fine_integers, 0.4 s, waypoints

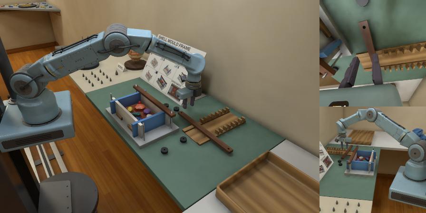R 710 -187 100, 0 0 -100, 97 23 0, 32. Base. Camera 265 -962 657, 29 78 -55, 94 -35 0
70990,-18683,9953,-19484,-24569,-20,3212,0,0,0

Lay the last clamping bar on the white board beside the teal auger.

72663,-25184,5380,-19494,-24582,-26,3211,0,11,0
